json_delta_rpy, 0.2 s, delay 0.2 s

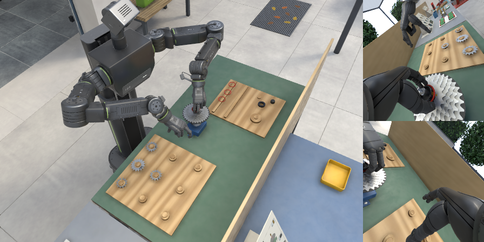R 505 -93 211, 0 0 -100, 90 44 0, 81, tips 13 -9 104, 20 87 105, 5 87 105, -8 34 55, -18 33 50. L 439 96 163, -1 -3 -100, -70 72 -2, 38, tips 13 -13 105, 21 -63 106, 5 -63 106, -8 -34 55, -18 -33 49. Base. Camera 1067 -626 1259, -45 44 -78, 74 67 -4

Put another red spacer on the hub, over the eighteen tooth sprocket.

{"left": {"grip": 0.43}}
